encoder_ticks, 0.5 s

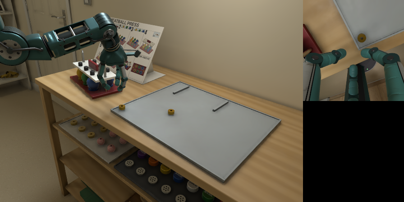R joints -37 24 82 31 -79 130, 425 336 104, 0 1 -100, -3 -100 -1, 35, tips 0 -26 152, 22 13 152, -22 13 152. Torso joints 822. Base. Camera 688 -437 468, -13 87 -47, 99 17 3
1622,2319,2977,2401,1151,3529,35,0,-26,152,22,13,152,-22,13,152,822,0,0,2048

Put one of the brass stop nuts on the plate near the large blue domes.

1661,2353,2816,2416,1247,3454,35,0,-25,153,22,12,152,-22,13,152,822,0,0,2048
